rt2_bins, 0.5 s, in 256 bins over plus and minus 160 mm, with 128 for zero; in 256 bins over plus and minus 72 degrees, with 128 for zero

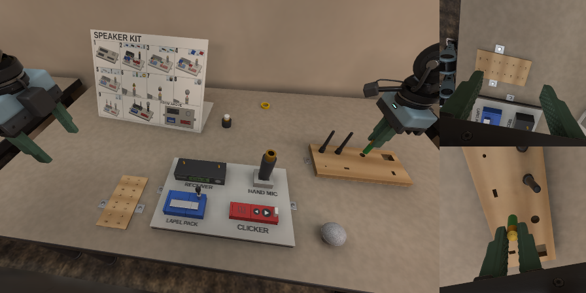R 599 -354 122, 0 0 -100, 100 0 0, 13. L 415 360 212, 0 0 -100, 100 0 0, 69. Base. Camera 207 10 481, 66 9 -75, 13 -99 0

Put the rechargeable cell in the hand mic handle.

0 72 210 166 128 128 128 255 128 128 128 128 128 128 95 128 128 128
